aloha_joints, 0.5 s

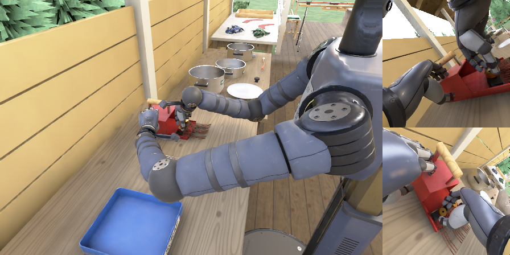R joints 36 7 -42 95 -11 -114 78, 554 -119 49, 2 -2 -100, 66 -75 3, 32, tips 15 24 124, 24 71 125, 6 70 125, -10 40 66, -21 39 60. L joints 64 21 -91 64 22 19 46, 651 -67 67, 35 -63 -69, -32 61 -72, 48, tips 15 -15 124, 21 -78 125, 4 -78 125, -12 -79 122, -28 -81 109. Torso joints 736. Base. Camera 157 630 628, 35 -74 -57, -91 -42 0
[1.113, 0.368, -1.591, 1.126, 0.376, 0.335, 0.804, 0.50, 0.015, -0.015, 0.124, 0.021, -0.078, 0.125, 0.004, -0.078, 0.125, -0.012, -0.079, 0.122, -0.028, -0.081, 0.109, 0.628, 0.131, -0.735, 1.667, -0.193, -1.998, 1.364, 0.33, 0.015, 0.024, 0.124, 0.024, 0.071, 0.125, 0.006, 0.070, 0.125, -0.010, 0.040, 0.066, -0.021, 0.039, 0.060, 0.736, 0.000, 0.000, 0.000]

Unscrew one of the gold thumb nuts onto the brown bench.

[1.118, 0.357, -1.624, 1.102, 0.374, 0.331, 0.826, 0.35, 0.015, -0.015, 0.124, 0.021, -0.077, 0.125, 0.005, -0.056, 0.119, -0.012, -0.079, 0.122, -0.028, -0.081, 0.109, 0.616, 0.145, -0.737, 1.668, -0.174, -1.957, 1.338, 0.19, 0.015, 0.029, 0.124, 0.024, 0.064, 0.125, 0.006, 0.063, 0.125, -0.010, 0.040, 0.065, -0.021, 0.039, 0.059, 0.735, 0.000, 0.000, 0.000]
